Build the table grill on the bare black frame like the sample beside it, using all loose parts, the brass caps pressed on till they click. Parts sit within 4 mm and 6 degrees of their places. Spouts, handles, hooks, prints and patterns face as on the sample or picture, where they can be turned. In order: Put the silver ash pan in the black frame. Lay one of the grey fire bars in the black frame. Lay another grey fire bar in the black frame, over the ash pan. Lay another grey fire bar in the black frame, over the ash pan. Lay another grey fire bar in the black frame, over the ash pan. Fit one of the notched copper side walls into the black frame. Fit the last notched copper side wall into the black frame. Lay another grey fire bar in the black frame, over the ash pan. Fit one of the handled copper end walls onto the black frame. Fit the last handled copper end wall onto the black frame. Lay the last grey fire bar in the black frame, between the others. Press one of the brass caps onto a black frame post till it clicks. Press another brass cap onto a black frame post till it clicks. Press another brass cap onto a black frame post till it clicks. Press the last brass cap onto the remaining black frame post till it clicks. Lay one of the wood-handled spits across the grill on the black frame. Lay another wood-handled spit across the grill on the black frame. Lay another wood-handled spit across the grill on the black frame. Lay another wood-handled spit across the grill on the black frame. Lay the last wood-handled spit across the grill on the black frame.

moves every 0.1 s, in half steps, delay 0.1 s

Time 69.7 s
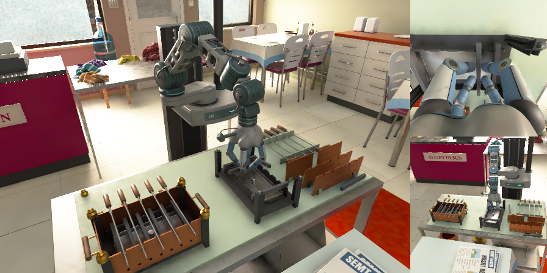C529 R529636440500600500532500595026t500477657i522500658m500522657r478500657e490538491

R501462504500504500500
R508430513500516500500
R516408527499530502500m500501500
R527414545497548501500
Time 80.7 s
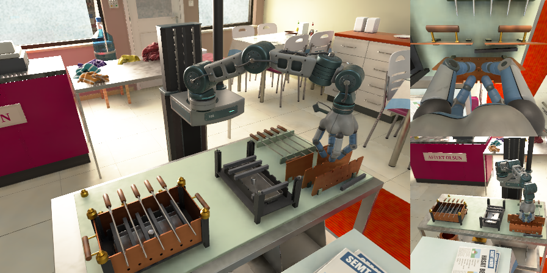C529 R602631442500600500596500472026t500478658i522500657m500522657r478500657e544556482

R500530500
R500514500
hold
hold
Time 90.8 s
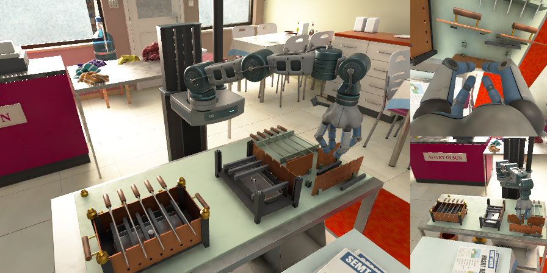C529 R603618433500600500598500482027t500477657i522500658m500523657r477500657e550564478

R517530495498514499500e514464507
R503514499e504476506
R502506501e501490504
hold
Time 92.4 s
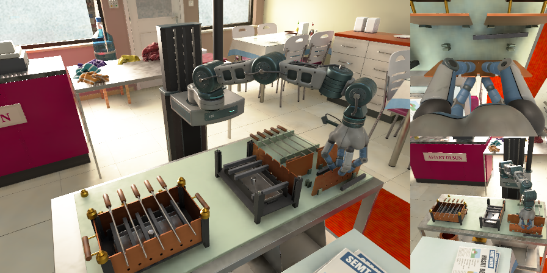C529 R608636432500600500596500472027t500477657i522500658m500523657r477500657e552563478

Rt500505500i494500499m500496500r505500500
hold
Rt500505500m500496500
Rt500505500i496500500m500496500r505500500
Rt500505500i496500500m500496500r505500500
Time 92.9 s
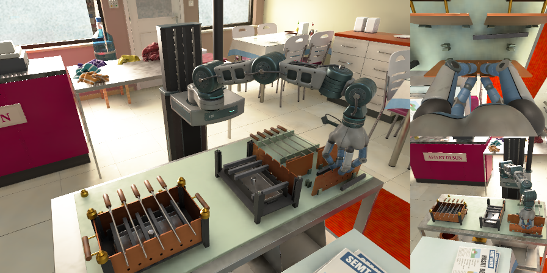C529 R608636432500600500596500472018t500482657i517500657m500519657r482500657e552563478

Rt500505500i496500500m500496500r505500500
Rt500505500i496500500m500496500r505500500
Rt500500499i496500500m500496500r500500499
Rt500501499i499500500m500499500r502500499
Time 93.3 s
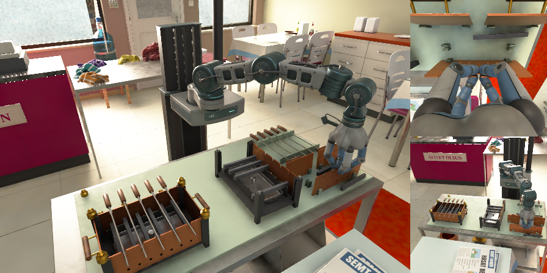C529 R608635432500600500596500472009t500487658i513500658m500514658r485500658e552563478

Rt500508496i490500495m500491495r512500494
Rt500515493i481500488m500481489r522500488
Rt500518490i474500483m500475484r527500483
hold
Ri476500484
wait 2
R500482500
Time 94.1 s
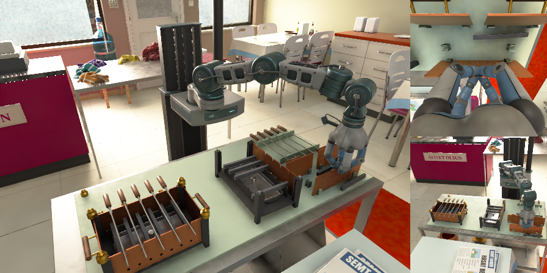C529 R608636433500600500596500472004t500489657i511500657m500512656r489500657e552563478

R498458499
R494422498501498498500
R485394499501494498500
R465384496500484500500e475442506
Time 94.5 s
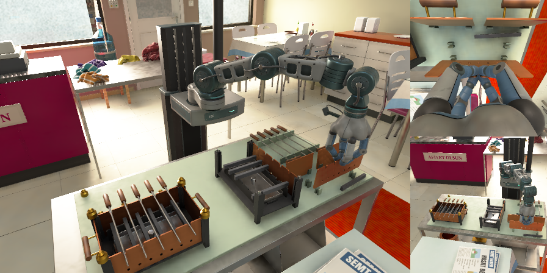C529 R606621432501600500597499474004t500489657i511500657m500512656r489500657e550557478

R445388493500472500500
R417408488500460500500
R393430484500450500500
R377456482501442498500
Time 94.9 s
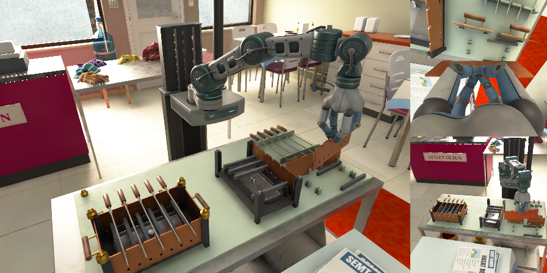C529 R590601430501600499600499502004t500489657i511500657m500512656r489500657e536545478

R372478485501438498500
R369494486503436499500
R368500483503436499500
R370502484501436498500
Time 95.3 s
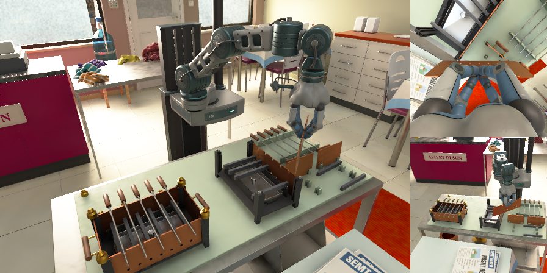C529 R563598426502600500589498546004t500489657i511500657m500512656r489500657e512540476

R370502484501436498500i476499483m500478485r524499484
R368500483501436498500
R372502485501436498500
R380504486501440498500
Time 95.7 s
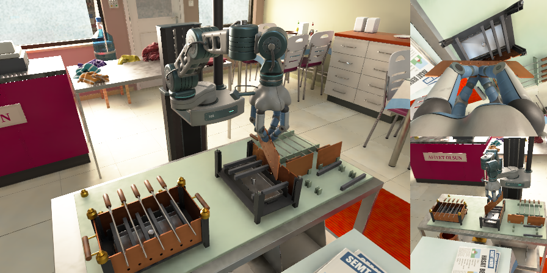C529 R536598422503600501558497582003t500489657i511500656m500512656r489500657e493541475

R393508486501448498500i476499483r524499484
R429520492500464500500i476499483r524499484
R463530498500482500500i476499483r524499484
R489522500i476499483r524499484
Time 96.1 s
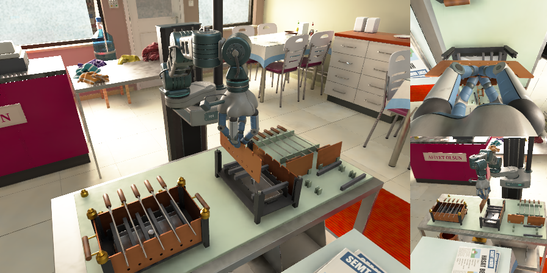C529 R519603421504600501533498594003t500489657i511500656m500512656r489500657e482545473

R498510499i476499484m500478486r524499485
R500500500500500500500i476498484r524498485
Ri476498483r524498484
R500498500i476498484r524498484
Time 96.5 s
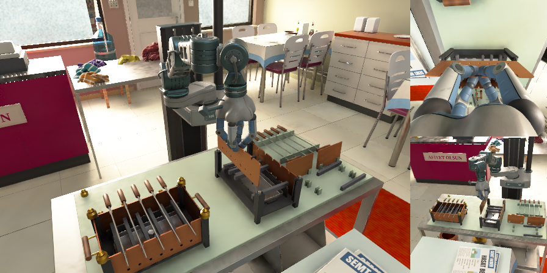C529 R519604420504600501532497595003t500489657i511500656m500512656r489500657e482546473

Ri476498484r524498484
R500500500i476498483r524498484
R500510500497500501500i476498483r524498484
R502520501495500502500i476498483r524498484
R502524501497500503500i476498483r524498484
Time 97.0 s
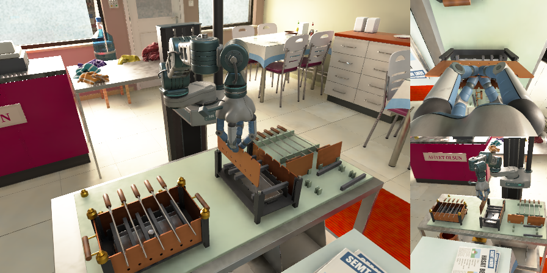C529 R519606420503600500533499595003t500489657i511500656m500512656r489500657e482550473

R501524503i476498483r524498484
R500524500i476498483r524498484
R500528500i476498483r524498484
R500544500i476498483r524498484
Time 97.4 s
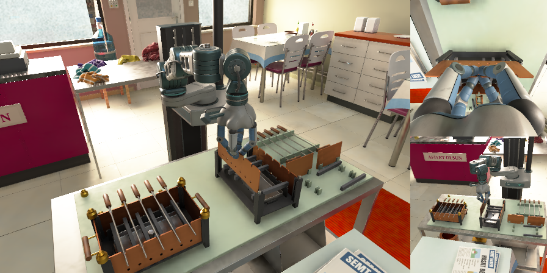C529 R519612420502600499533500595003t500489657i511500656m500512656r489500657e481557472

R502560501i476498483r524498484
R499562502i476498483r524498484
R499554502i476498483r524498484
R500540500i476498483r524498484
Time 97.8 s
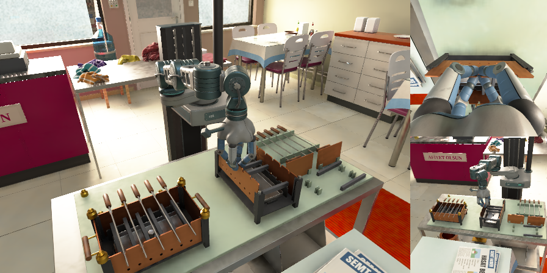C529 R519624420502600500533500595003t500489657i511500656m500512656r489500657e481569471

R500524500i476498483r524497484
R500510500i476497483r524497484
Ri476497483r524497484
Ri476497483r524497484
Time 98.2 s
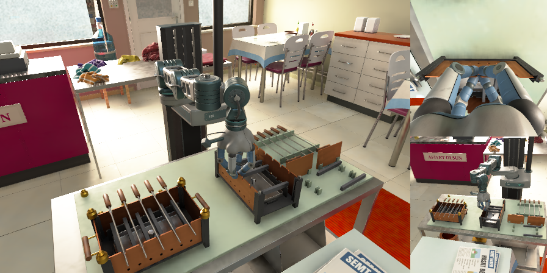C529 R519629420502600499533500595003t500489657i511500656m500512656r489500657e481573471

Ri476497483r524497484
R499502502t500512493i481498488m500483490r519498489
Rt500504498i493499497m500494497r507499497
Rt500499500i501500500m500501500r499500500
R500502500t500497500i503500500m500503500r497500500
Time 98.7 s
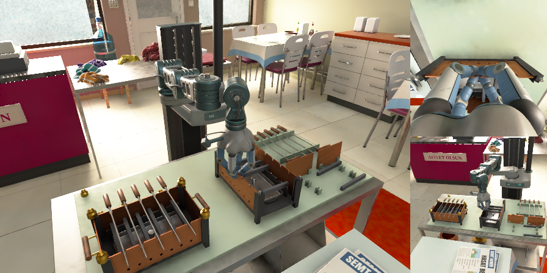C529 R519629420502600499532500595006t500488657i512500657m500513657r487500657e481573471

Rt500495500i505500500m500505500r495500500
Rt500491500i509500500m500509500r492500500
Rt500491500i509500500m500509500r491500499
Rt500495500i505500500m500504501r495500500
